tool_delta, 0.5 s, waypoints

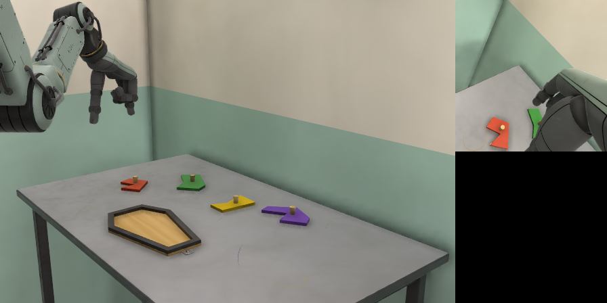R -288 269 1319, 0 100 0, 56 0 83, 75, tips 20 -10 148, 20 117 150, 8 52 90, -13 48 80. Camera 483, 0 27 96, 100 0 0

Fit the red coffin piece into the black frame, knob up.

R500534574500500465471t500521500i500480500m500500500r500500500
